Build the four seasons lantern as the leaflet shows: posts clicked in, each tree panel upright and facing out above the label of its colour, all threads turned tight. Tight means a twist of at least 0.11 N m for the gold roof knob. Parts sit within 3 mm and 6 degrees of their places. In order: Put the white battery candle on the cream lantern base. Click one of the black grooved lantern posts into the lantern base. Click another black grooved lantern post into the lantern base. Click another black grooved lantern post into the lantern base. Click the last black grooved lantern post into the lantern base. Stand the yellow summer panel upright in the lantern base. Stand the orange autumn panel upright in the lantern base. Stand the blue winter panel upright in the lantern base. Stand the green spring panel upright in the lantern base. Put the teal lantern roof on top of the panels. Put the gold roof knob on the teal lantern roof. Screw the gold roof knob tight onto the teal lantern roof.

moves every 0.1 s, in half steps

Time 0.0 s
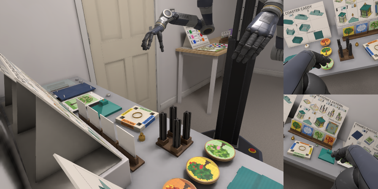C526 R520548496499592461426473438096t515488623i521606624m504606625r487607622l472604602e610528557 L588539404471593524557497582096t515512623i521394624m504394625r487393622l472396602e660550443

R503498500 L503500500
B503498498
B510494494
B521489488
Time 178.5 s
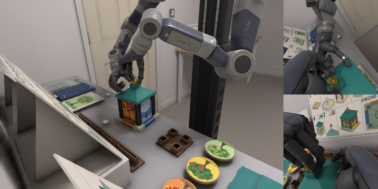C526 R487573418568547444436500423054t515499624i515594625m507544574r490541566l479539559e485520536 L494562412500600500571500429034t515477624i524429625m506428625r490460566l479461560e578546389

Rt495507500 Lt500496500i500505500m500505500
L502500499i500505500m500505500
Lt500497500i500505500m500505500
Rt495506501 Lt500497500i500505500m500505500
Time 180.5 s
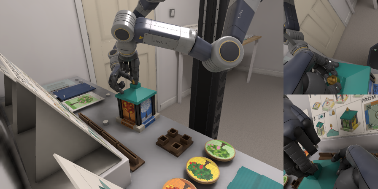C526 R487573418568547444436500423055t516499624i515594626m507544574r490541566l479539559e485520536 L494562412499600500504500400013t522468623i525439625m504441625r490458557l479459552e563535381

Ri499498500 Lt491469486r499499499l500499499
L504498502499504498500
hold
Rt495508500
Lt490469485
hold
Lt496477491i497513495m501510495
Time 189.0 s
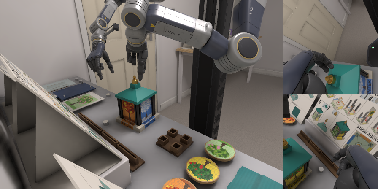C526 R460560434526596486469495405054t515500624i515594625m507544574r490541566l479539559e465479535 L502554404489599500502500400060t515491624i524416625m506415625r490460566l479461560e570533372

R444490538511476556500 L557504446502444516500
R443492541506476557500 L559506448502444516500
R443494541505476558500e511458505 L557506449502444516500
R445494540504476556500e522494524 L556506447501444514500
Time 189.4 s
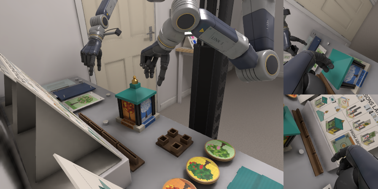C526 R446559443485599493490491401054t515500624i515594625m507544574r490541566l479539559e467467535 L514555392478597495544505410060t515491624i524416625m506415625r490460566l479461560e593546382

R448496537504476556500e538542549 L556506447497444512500
R455496533503480549500e543558553 L557506449494446512500
R464496529504484536500e534542537 L555506450489446513500
R478498518504490522500e518520519 L554508449488444511500
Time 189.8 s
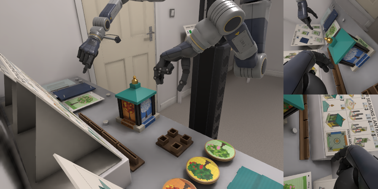C526 R435558450455589491507494400054t515500624i515594625m507544574r490541566l479539559e475475544 L525556379473594479577508437060t515491624i524416625m506415625r490460566l479461560e603553408

L553508447489444508500
L553508447489444508500
R502498499 L553508450488446511500
R503498500498500501500 L547506459489454508500
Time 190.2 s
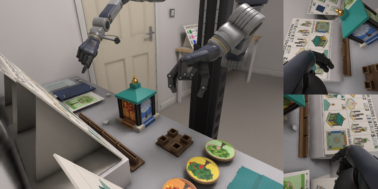C526 R434558450454588491507494400054t515500624i515594625m507544574r490541566l479539559e475476545 L537557367478590462596512473060t515491624i524416625m506415625r490460566l479461560e600551434

L535504470492466506500
L522504482495480504500
hold
hold
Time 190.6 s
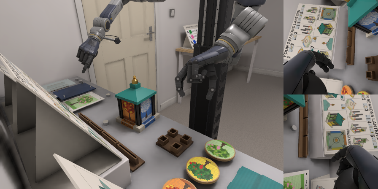C526 R435558450453588491507493400054t515500624i515594625m507544574r490541566l479539559e476476545 L540558364482588457598513486060t515491624i524416625m506415625r490460566l479461560e598548442

L502500499
hold
hold
hold
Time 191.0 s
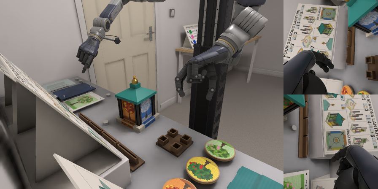C526 R435558450453588491507493400054t515500624i515594625m507544574r490541566l479539559e476476545 L540558364482588457598513485060t515491624i524416625m506415625r490460566l479461560e598548442

hold
hold
hold
hold
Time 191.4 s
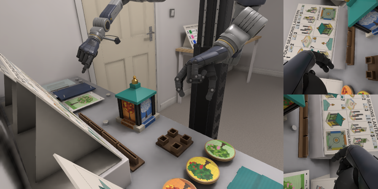C526 R435558450453588491507493400054t515500624i515594625m507544574r490541566l479539559e476476545 L540558364482588457598513485060t515491624i524416625m506415625r490460566l479461560e598548442

done
